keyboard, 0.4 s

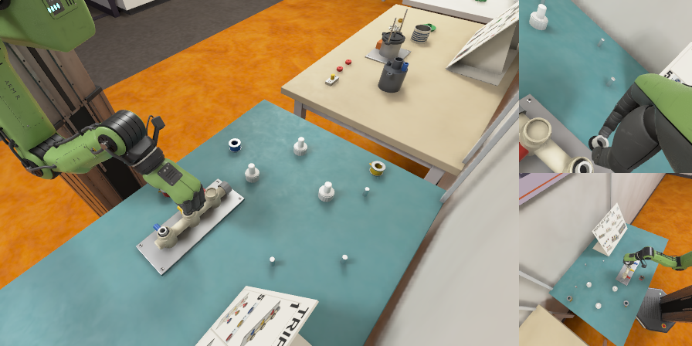R -177 540 349, 0 100 0, 87 0 -49, 4, tips 15 32 124, 16 58 125, 6 44 64, -10 42 57. Base. Camera 641, -3 77 63, 100 4 0

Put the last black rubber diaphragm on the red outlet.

> d23 f9 w58 q13 x4
